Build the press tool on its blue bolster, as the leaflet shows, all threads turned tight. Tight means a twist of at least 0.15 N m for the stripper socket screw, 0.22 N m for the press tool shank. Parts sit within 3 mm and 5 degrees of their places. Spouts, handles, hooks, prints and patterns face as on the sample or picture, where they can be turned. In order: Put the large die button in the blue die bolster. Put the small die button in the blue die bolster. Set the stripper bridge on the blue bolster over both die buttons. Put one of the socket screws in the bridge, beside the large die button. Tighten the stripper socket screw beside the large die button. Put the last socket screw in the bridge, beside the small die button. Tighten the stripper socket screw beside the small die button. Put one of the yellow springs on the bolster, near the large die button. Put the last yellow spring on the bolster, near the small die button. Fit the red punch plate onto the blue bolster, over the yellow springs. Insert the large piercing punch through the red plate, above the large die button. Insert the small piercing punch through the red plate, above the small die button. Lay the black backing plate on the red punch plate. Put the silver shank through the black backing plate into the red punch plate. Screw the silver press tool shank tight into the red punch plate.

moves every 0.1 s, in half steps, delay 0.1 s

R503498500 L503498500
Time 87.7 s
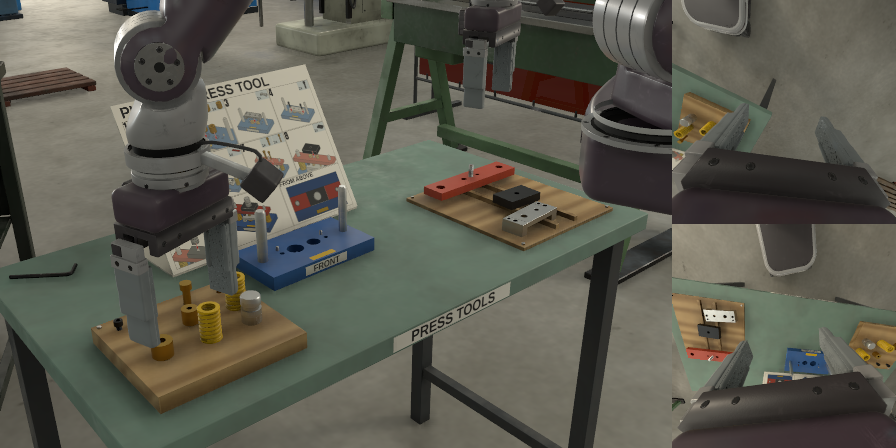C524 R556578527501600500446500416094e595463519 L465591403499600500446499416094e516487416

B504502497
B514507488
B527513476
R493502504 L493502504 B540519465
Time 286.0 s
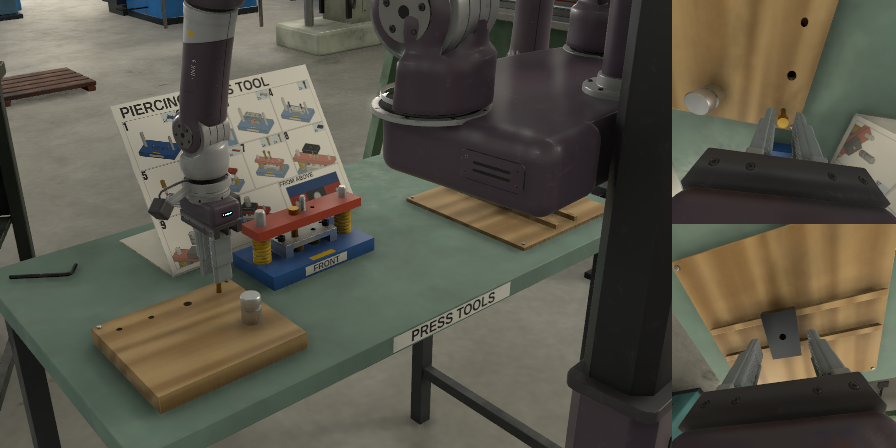C524 R586640601499600499442500582064e589515585 L452640514500600500436500577026e472518497

L501498498
hold
hold
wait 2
L501488498
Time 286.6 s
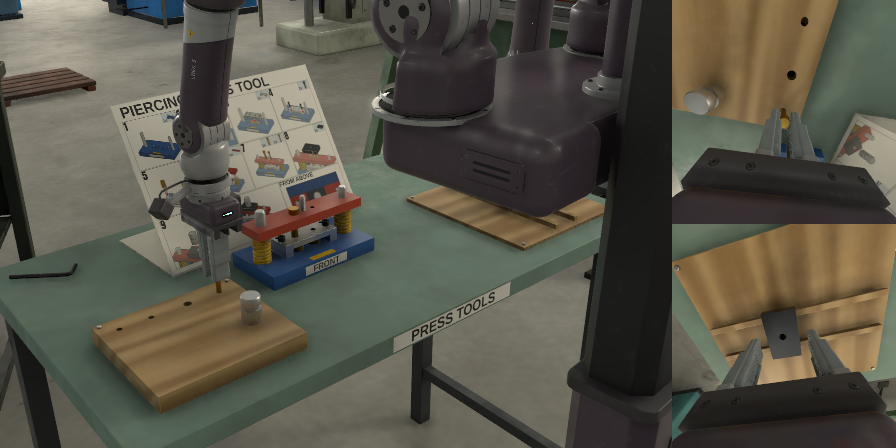C524 R586640601499600499442500582064e589515585 L452640514500600500436500577013e472518497

L501472498
L501454498
L504438500
L524432510
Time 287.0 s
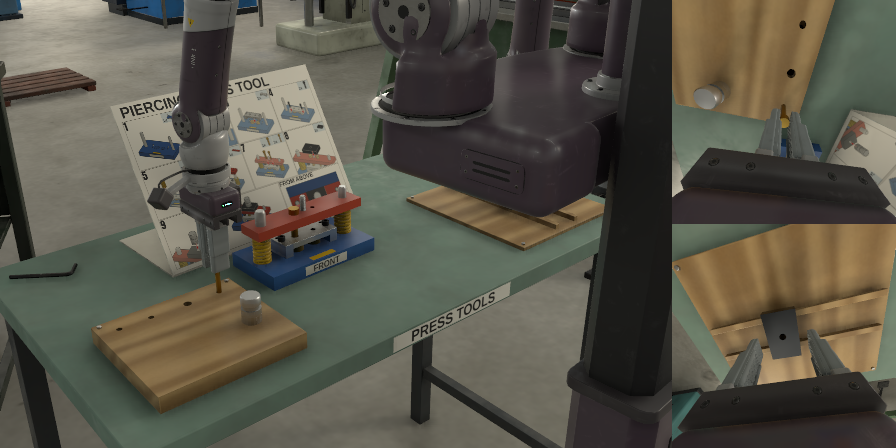C524 R586640601499600499442500582064e589515585 L452633514500600500436500577013e474510496

L547434524
L564440537
L575448550
L576456560
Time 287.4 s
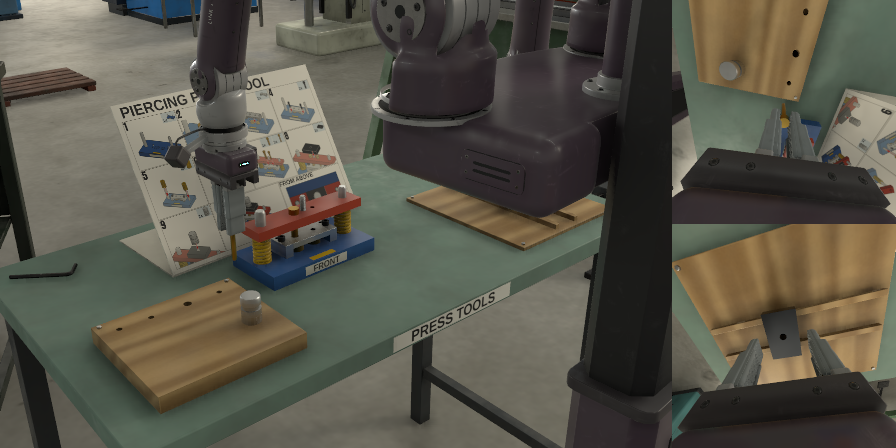C524 R586640601499600499442500582064e589515585 L463620520500600500436500577013e484498500

L573458568
L566460573
L560460579
L553462586500500500500
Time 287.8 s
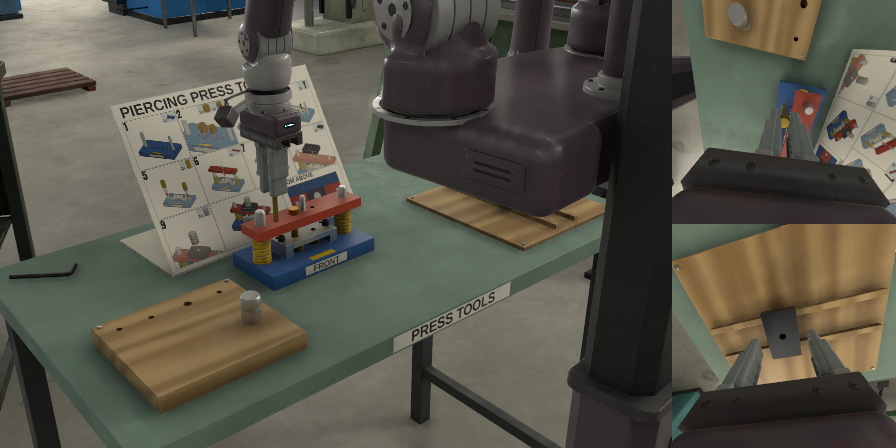C524 R586641601499600499442500582064e589515585 L478611535500600500436500577013e497493506

L547466589
L536480583
L525496571
L512524545
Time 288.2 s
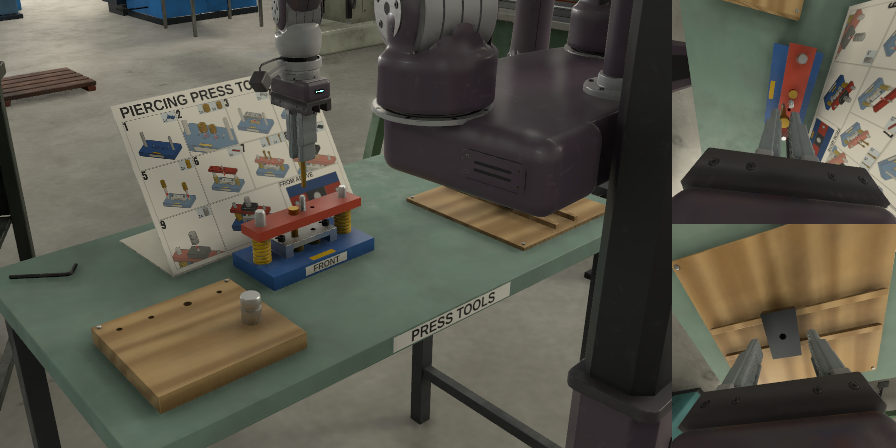C524 R587641601499600499442500582064e589515585 L487606553499600499436500577013e503495513

L505546519
L501546503
L501532498
L502516497
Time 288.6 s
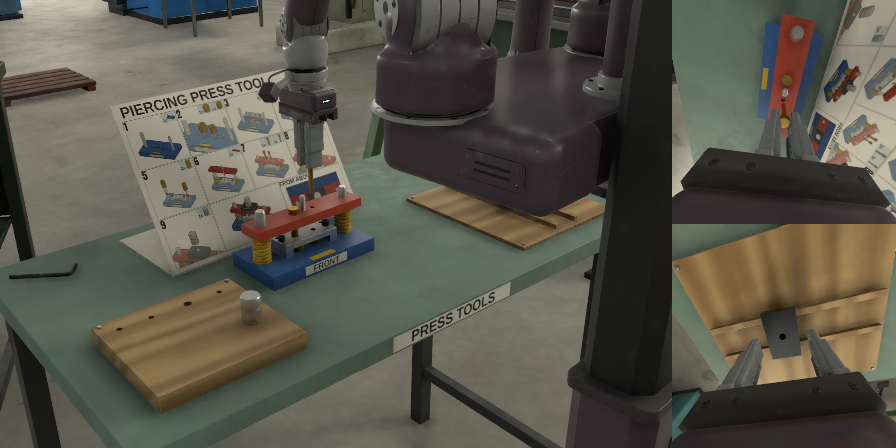C524 R586641601499600499442500582064e589515585 L488614558500600499436500577013e503503517

hold
hold
hold
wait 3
L500506493502500501500
